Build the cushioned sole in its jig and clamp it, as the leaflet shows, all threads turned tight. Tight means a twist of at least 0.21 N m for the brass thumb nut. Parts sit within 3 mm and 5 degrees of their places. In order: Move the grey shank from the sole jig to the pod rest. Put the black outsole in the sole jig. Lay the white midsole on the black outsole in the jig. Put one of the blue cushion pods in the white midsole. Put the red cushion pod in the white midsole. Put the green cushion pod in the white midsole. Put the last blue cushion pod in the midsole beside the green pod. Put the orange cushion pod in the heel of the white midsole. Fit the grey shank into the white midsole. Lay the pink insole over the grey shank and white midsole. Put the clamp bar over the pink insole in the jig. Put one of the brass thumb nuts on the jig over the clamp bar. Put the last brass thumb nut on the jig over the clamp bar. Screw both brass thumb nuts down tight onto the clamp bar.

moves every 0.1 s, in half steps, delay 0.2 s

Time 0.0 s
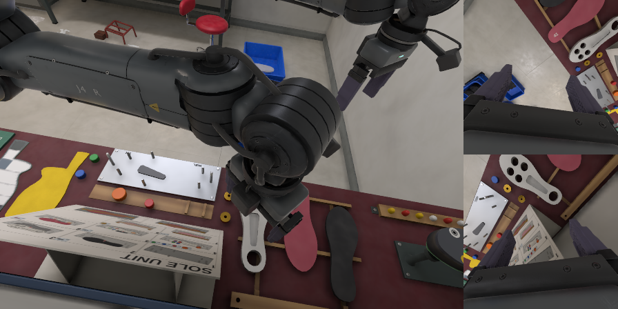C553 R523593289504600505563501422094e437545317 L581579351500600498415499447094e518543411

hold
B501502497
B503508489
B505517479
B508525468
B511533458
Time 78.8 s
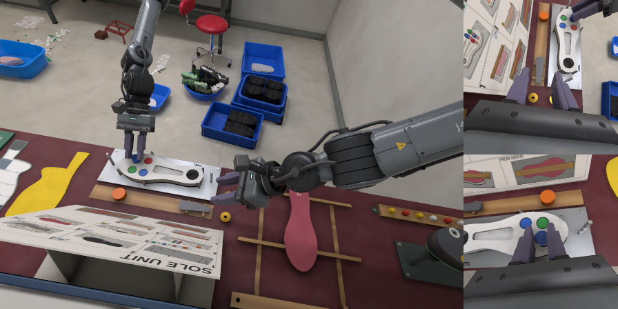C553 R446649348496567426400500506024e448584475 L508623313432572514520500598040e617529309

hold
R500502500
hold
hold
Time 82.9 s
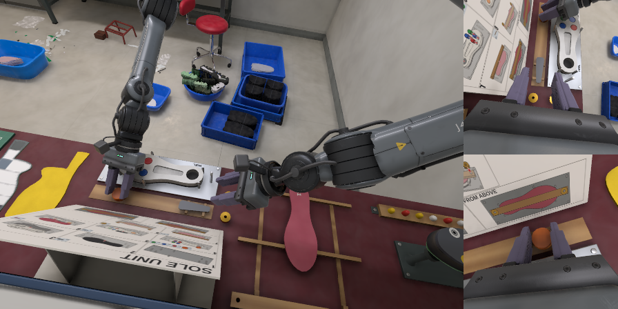C553 R438657322480566428404500527034e457583444 L508623313432572514520500598040e617529309

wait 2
R511468505
R526440509500498500500
R552444517500494500500e494512543
R579460524500490500500e505516545
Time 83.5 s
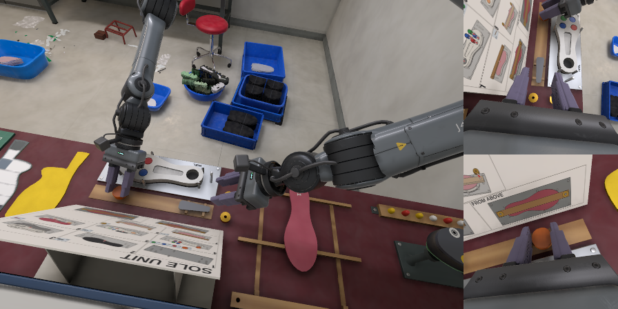C553 R441650323480566428404500526034e455583448 L508623313432572514520500598040e617529309

R595476530500488500500e510518542
R598490530500488500500e513516535
R598494530500488500500e517514530
R598494530500488500500e517514527
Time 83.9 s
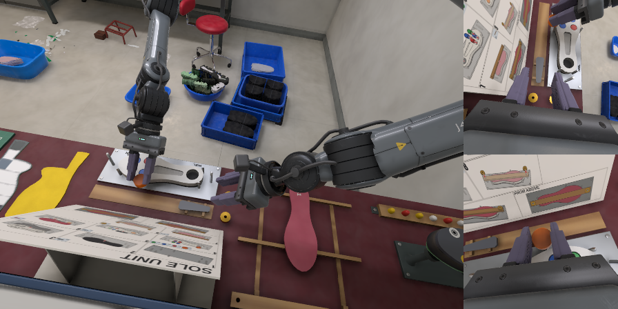C553 R461644329486567427402500518034e457587457 L508623313432572514520500598040e617529309

R601494531502488499500e516512523
R595498530500488500500e517510520
R574508524500490500500
R550518515500494500500
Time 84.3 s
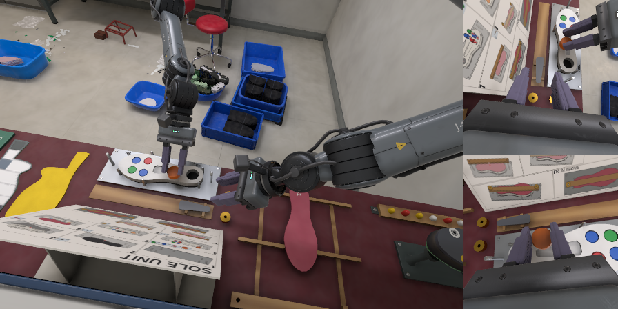C553 R484643337494567426400500508034e461590462 L508623313432572514520500598040e617529309

R527514507
R511508502500498500500
hold
hold
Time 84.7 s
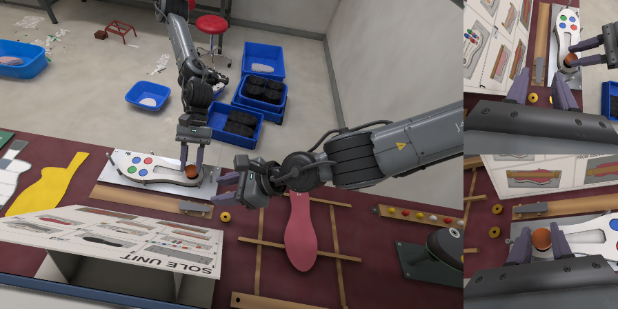C553 R490646338495567426400500506034e463591463 L508623313432572514520500598040e617529309

hold
hold
R501512502
R501524502
R501526502
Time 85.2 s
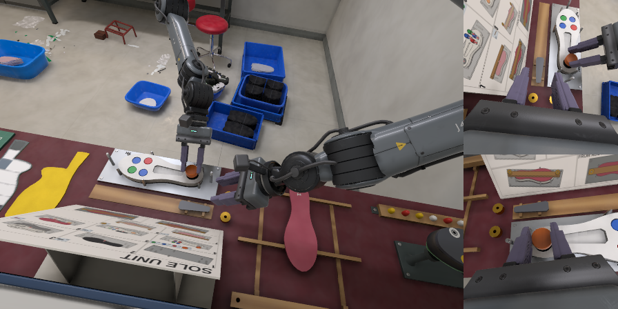C553 R490646338495567426400500506034e463591463 L508623313432572514520500598040e617529309

R502520499
R500512500
R500502500
hold
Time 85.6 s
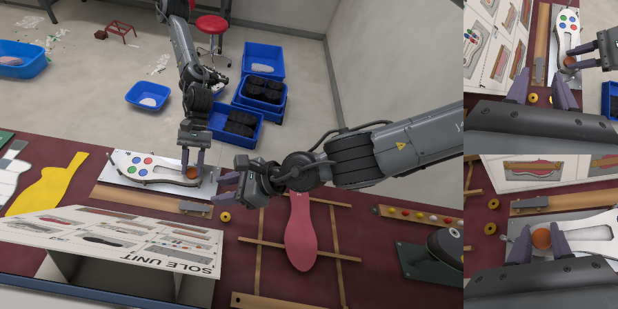C553 R490651338495567426400500506034e464591462 L508623313432572514520500598040e617529309

hold
R500500500499500498513
hold
hold
hold
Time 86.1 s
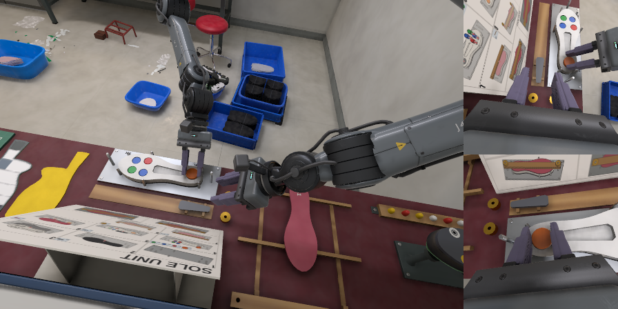C553 R490651338496567425400500506034e464591462 L508623313432572514520500598040e617529309

hold
hold
hold
hold
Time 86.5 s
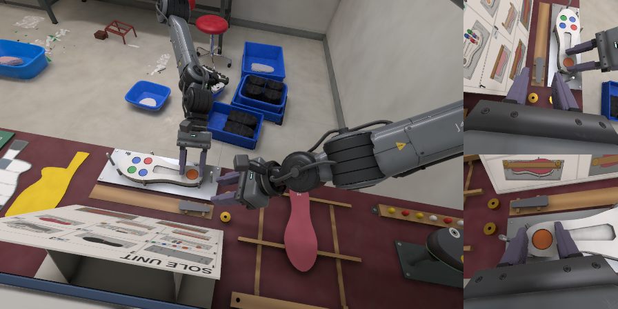C553 R490651338496567425400500506047e464591462 L508623313432572514520500598040e617529309

R489468508503504500500 L475518506500498497500
R471442521503508500500 L449538512500496497500
R440450540500516500500e476496549 L428550517499496498500
R420472557502524499500e477494561 L425556519499496498500
R415484566503526500500e477490564 L425558519499494496500
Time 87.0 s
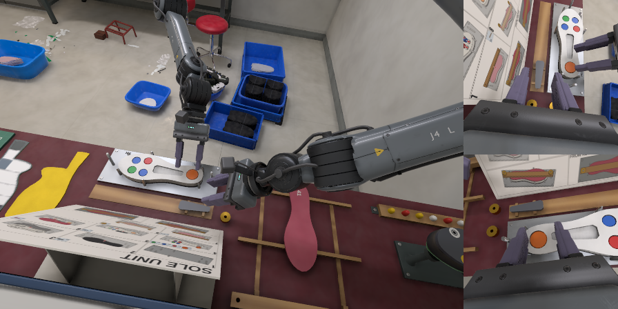C553 R483642343491567427401500513047e460590468 L499630314432573512518500598040e610540308

R409488565503528500500 L428556517499494496500
R407492566502528499500 L447550511
R409490565502528499500 L470544507499498498500
R412490566502528499500 L488528504
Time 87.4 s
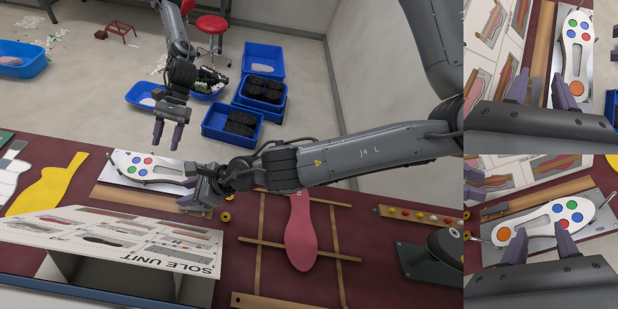C553 R461639360475569432406500535047e455587482 L483644318434574510515500599040e596554309

R412490566503528500500 L496512501
R410490567503526500500e487480554 L499504498
R410490567502526499500
R411492569502528499500
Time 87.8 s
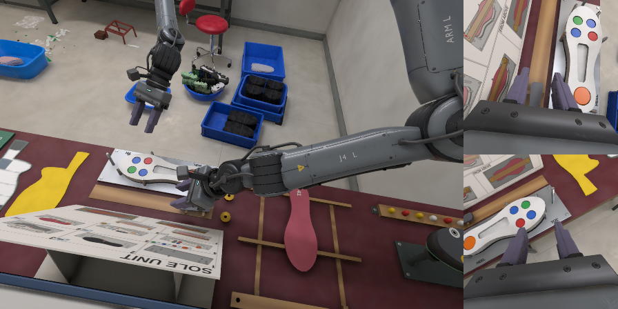C553 R441637375462570440416500554047e451583494 L482647318434574509514500599040e594557310

R411490569502528499500
R410490567502526499500 L500500500
R415492563502526499500
R434506552502522499500
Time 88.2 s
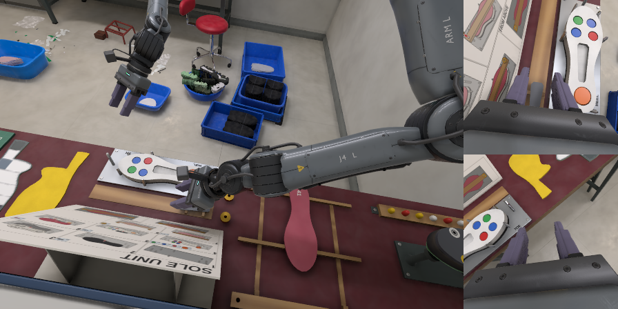C553 R424635388452571448427501568047e448577505 L482647318434574509514500599040e594557310

R456518534502514499500e505496514
R477516519501508502500
R490508507
R496502501500500500500
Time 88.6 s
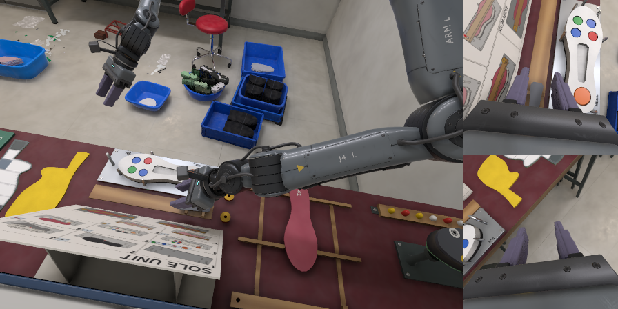C553 R413637396447572455436500577047e448575508 L482647319434574509514500599040e594557310

hold
hold
hold
L500526500
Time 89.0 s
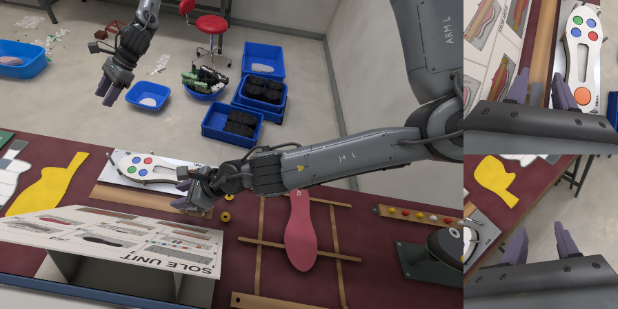C553 R412637396447572455436500577047e448575508 L482647319434574509514500599040e594557310

L502550499
L501550502
L500536500
L502520499
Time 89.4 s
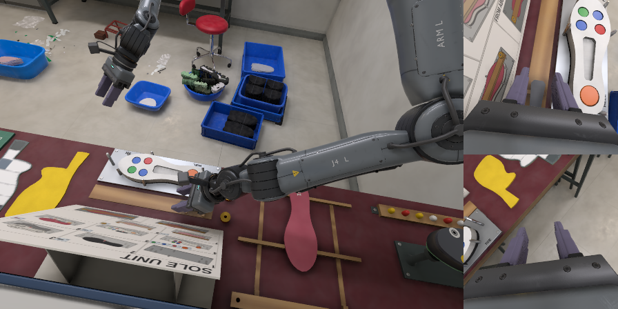C553 R412637397447572455436500577047e448575508 L482654319434574510514500599040e591561312

hold
hold
L500500500500498500460
hold
hold
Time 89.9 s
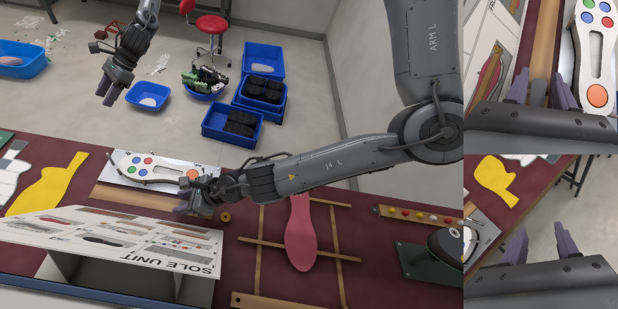C553 R412637396447572455436500577047e448575508 L482657319434574509514500599040e591562313

hold
hold
hold
hold
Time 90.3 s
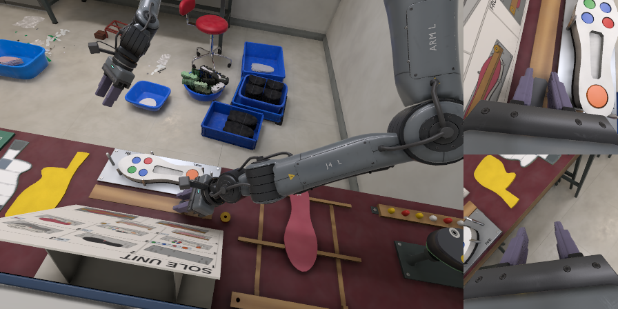C553 R412637396447572455436500577047e448575508 L482657319434574509513500599026e591562313

hold
L494470505501502502500
L483442514
L465442533500500503500
L447456553500500507500
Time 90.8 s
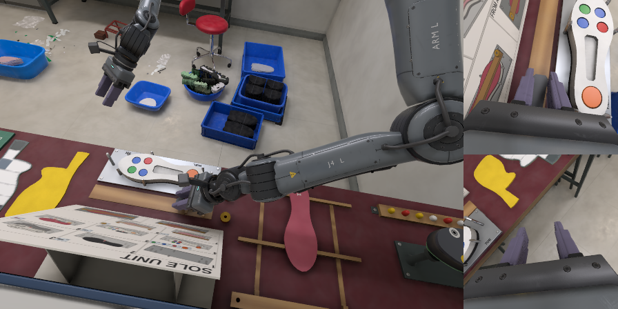C553 R412637396447572455436500577047e448575508 L480651320433574510514500599026e592560311

R500500503 L435470567501500509500e465520506
L433484568500500507500
L433492568500500507500
L435496564502500506500
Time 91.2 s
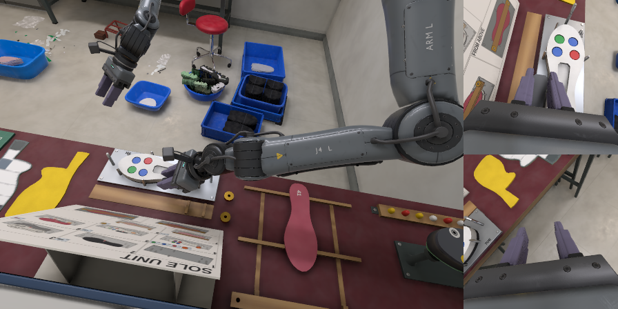C553 R412637396447572455436500577047e448575508 L467644333430570510514500599026e585564313

L453504548502500506500
L471510528
L486514515
L490510510
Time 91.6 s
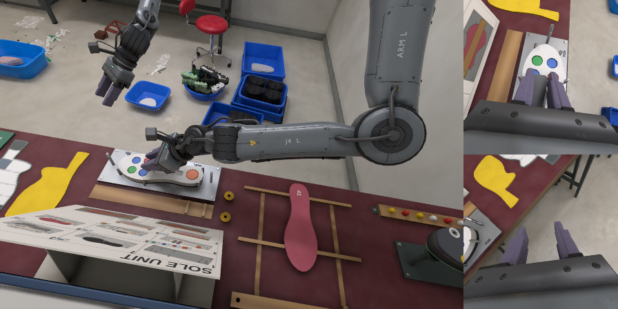C553 R412637396447572455436500577047e448575508 L457644344427567510514500599026e577570317

L496506505
L500502503
hold
hold
